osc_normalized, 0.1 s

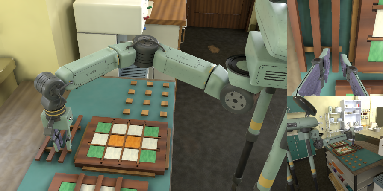R 799 177 826, 0 0 -100, -100 -7 0, 23. Base. Camera 401 808 1557, 15 -79 -60, -98 -18 0

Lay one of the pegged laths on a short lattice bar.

[-0.003, 0.004, -0.021, 0.000, 0.000, 0.000, 0.62, 0.000, 0.000, 0.000]
